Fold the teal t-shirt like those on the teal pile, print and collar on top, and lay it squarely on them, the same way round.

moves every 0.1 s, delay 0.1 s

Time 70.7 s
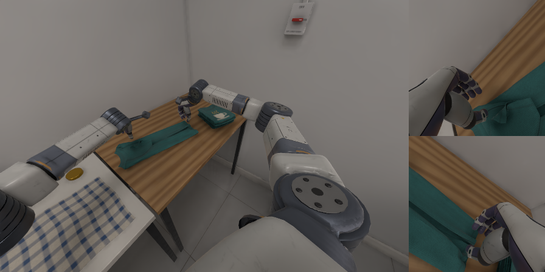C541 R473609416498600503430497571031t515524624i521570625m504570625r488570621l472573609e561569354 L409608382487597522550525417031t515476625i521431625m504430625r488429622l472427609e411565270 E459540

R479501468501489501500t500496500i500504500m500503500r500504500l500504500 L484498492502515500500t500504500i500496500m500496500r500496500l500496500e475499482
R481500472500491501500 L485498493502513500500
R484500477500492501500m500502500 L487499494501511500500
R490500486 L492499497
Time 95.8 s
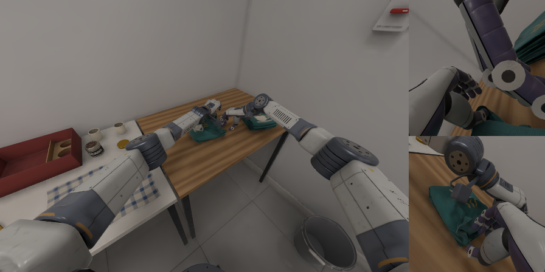C543 R531616399478597505421479558029t515525624i521569625m504569625r487569621l472572610e590574308 L520616437521576561449562440030t515476624i521431626m504431625r488430621l472429609e457583323 E506542

R497474494 L494473503499501501500e488483506
R497483497 L496483502
R499493499 L498493501499501501500
hold
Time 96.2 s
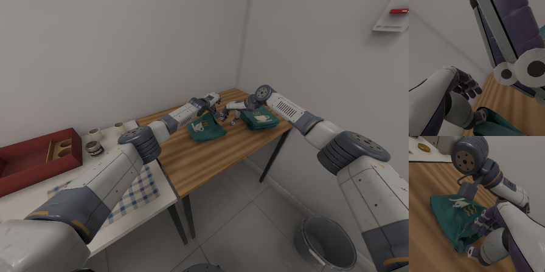C543 R531607397479598504420481557029t515525624i521569625m504569625r487569621l472572610e592569308 L519607438520577561448561440030t515476624i521431626m504431625r488430621l472429609e453578325 E506542

hold
hold
hold
hold
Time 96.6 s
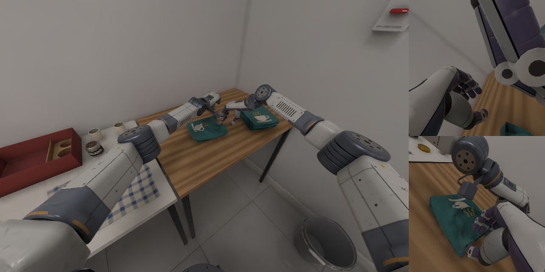C543 R531607397479598504420481557029t515525624i521569625m504569625r487569621l472572610e592569308 L518607438520577560448561440030t515476624i521431626m504431625r488430621l472429609e453577325 E506542

hold
hold
hold
hold
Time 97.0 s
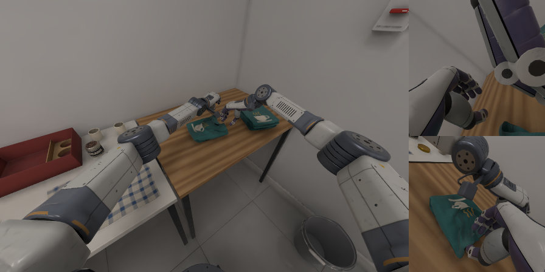C543 R531607397479598504420480557029t515525624i521569625m504569625r487569621l472572610e592569308 L518607438520577560448561440030t515476624i521431626m504431625r488430621l472429609e453577325 E506542

hold
hold
hold
hold
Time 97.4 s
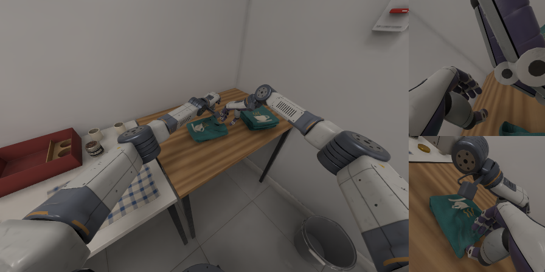C543 R531607397479598504420480557029t515525624i521569625m504569625r487569621l472572610e592569308 L518607438520577560448561440030t515476624i521431626m504431625r488430621l472429609e453577325 E506542

hold
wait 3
R503499498500502499500 L495493495498499500500
R506497495500505499500 L490485490497499500500
R508496494501506499500 L485480488496499501500
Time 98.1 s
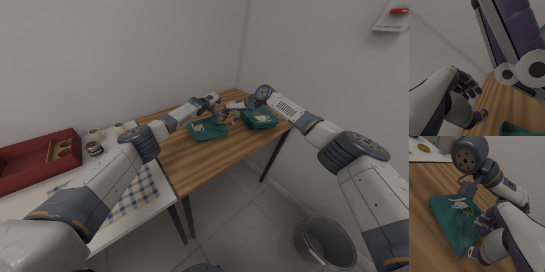C543 R531607397479598504421481558029t515525624i521569625m504569625r487569621l472572610e592569308 L518606437520578560448560440030t515476624i521431626m504431625r488430621l472429609e451577325 E506542

R508496493501507499500 L485480488496499501500
R508497494501507500500 L486480488496499501500
R507497495500507500500i500501500m500501500r500501500 L485481486496499500500t500501500i500499500m500499500r500499500l500499500
R502498496500507499500 L480483478495499500500
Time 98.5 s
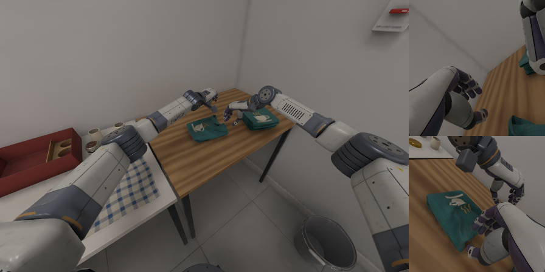C543 R534606395481598507426481565029t515525624i521569625m504569625r487569621l472572610e599568305 L512599432518581556448556436030t515476624i521431626m504431625r488430621l472429609e440577325 E506542

R495497497500507499500t500499500r500501500l500501500 L475486470495498500500t500502500i500498500m500498500r500498500l500498500
R491496498500509499500r500501500 L471487464495497500500r500499500
R489496499500510500500t500498500i500501500m500501500r500501500l500502500 L471487462495497500500t500502500i500498500m500498500r500498500l500498500
R489496499501512500500r500501500 L472488462495497500500
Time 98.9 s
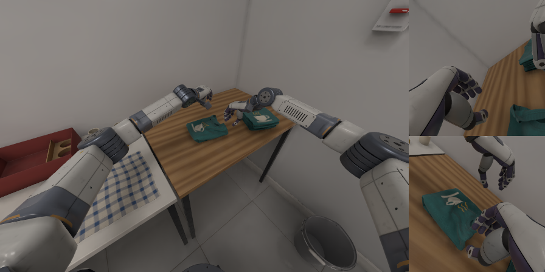C543 R533605393483598509433482572031t515524624i521570625m504570625r487570621l472572610e602566303 L503592421517584551450552431033t515477624i521429626m504429625r488429622l472427609e425578322 E506542

R488497499500513499500i500502500m500502500r500501500 L472488462495497500500t500502500i500498500m500498500r500498500l500498500e461495486
R486497498500514498500i500501500r500501500 L472488462494497500500
R485496498500515498500t500499500i500501500r500502500l500501500 L471488463494497500500t500502500i500498500m500498500r500498500l500498500
R484496498500516499500r500501500e492486505 L471488463494497500500
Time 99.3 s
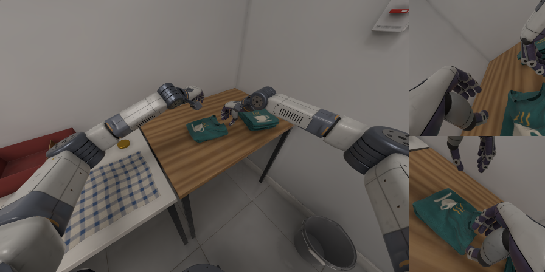C543 R529603393486598512447482583034t515523624i521571625m504571625r487572621l472574610e601561304 L492588406515587547454548426037t515479624i521427626m504427625r488427622l472425609e409578316 E506542

R485495498500516499500t500498500i500501500m500501500r500501500l501502500e490487506 L472488463494498500500t500502500i500498500m500498500r500498500l500498500
R484495498500516499500e487490507 L472488463494498500500
R484495498500517499500i500502500m500502500r500501500e484490508 L472488462494497500500t500503500i500498500m500498500r500498500l500497500
R484496499500517499500r500501500 L472488462494497500500
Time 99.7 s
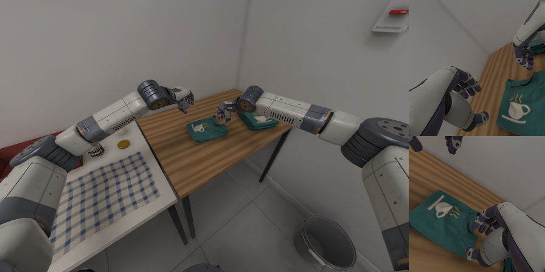C543 R523602392490598515465483592036t514521624i521572625m504572625r487573622l473575610e598557306 L480583391513590541456543421041t515481624i521425626m504425625r488425622l472423610e396575309 E506542

R484495499500516499500t501498500r500502500l500501500 L472487463495497500500i500498500m500498500r500498500
R484495498500515499500 L472488464495497500500
R485496498500515498500i500501500m500501500l500502500 L472488463495497500500t500502500i500498500m500498500r500498500l501498500
R486496499500515498500 L472487463494498500500
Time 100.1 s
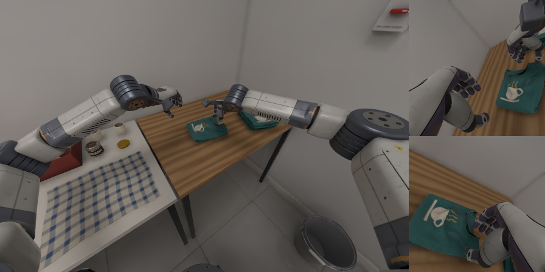C543 R517600392495598517487483598039t515520624i521574625m504574625r487575622l473576610e590554310 L469578376512593536460538416045t515483624i521423626m503423625r488423622l472421610e385571300 E506542

R487496499500514499500t500499500i500502500m500502500r500501500 L472487463494498500500t500503500i500498500m501498500r500498500l500498500e475482471
R488497499500513499500i500501500 L471487464494497500500e477483470
R489497499500512499500t500498500i500501500r500502500l500501500 L471487463495497500500t501502500i500498500m500498500r500498500l500498500e478485467
R490498499500510499500r500501500 L472488463495497500500e480486466
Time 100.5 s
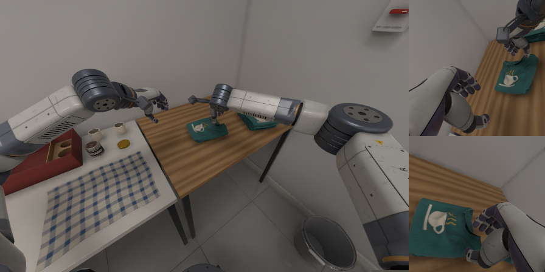C543 R512598391500598517506483598042t515519624i521575626m503576625r487576622l473578610e581552313 L458573361510595530464532412049t514485624i521421626m504421625r488421622l472419610e375565289 E506542

R492498499500508499500 L473488465495497501500
R495498499500505499500 L483492477
L494497491498500500500
hold
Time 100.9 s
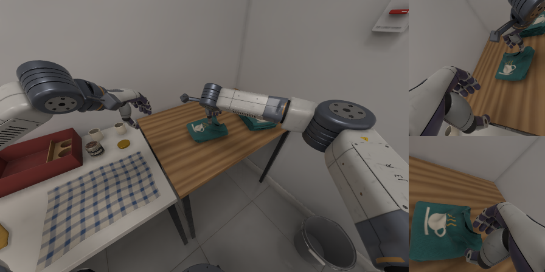C543 R509597391503598517517483597043t515517624i521576626m503576625r487577622l473578610e575551315 L448569347509596525467527409052t515486624i521420626m504420625r487420622l473417610e368561276 E506542

hold
hold
hold
R501500500 B500500501
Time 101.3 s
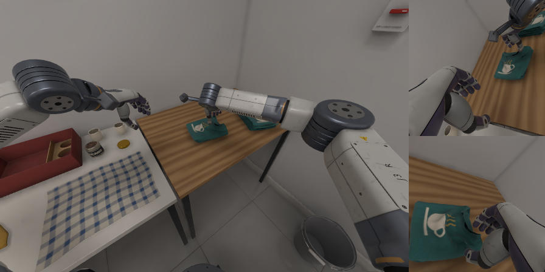C543 R509597391503598517517483597043t515517624i521576626m503576625r487577622l473578610e574551314 L448569347509597524467526409052t515486624i521420626m504420625r487420622l473417610e368561276 E506542

R503501500 L500500500 B500500502
R504501500500501500500 B500500503
R505500500 B500500504
R507499500500501500500 B500500505
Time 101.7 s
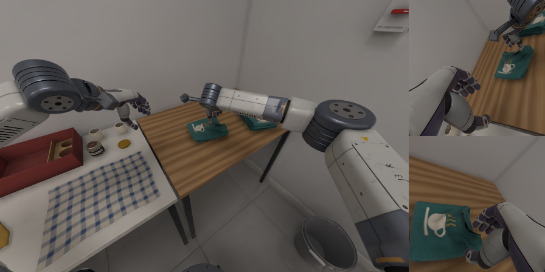C543 R510598391503598517518483597043t515517624i521576626m503576625r487577622l473578610e575551314 L448569347509597524467526409052t515486624i521420626m504420625r487420622l473417610e368561276 E506542

R508500500500501500500 B500500506
R510500499500502500500 B500500507
R511500499500502500500 B500500508
R511500499500502500500 B500500509
